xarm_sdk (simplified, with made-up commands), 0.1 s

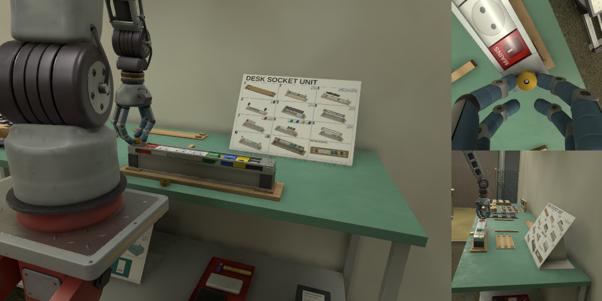R 635 112 99, 4 6 -100, -87 50 0, 22, tips 19 -18 147, 18 19 147, -18 17 146, -18 -17 147. Base. Camera -65 -368 322, 91 27 -30, 30 -95 4
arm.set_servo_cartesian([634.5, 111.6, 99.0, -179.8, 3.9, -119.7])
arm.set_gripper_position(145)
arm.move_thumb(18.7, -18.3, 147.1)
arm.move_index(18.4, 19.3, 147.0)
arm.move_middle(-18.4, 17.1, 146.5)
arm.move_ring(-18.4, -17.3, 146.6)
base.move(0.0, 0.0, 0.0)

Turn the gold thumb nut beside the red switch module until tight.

arm.set_servo_cartesian([638.6, 108.2, 99.0, -179.8, 3.9, -137.7])
arm.set_gripper_position(29)
arm.move_thumb(18.7, -5.3, 141.0)
arm.move_index(18.4, 0.3, 139.0)
arm.move_middle(-18.4, 0.1, 138.5)
arm.move_ring(-18.4, -0.3, 138.6)
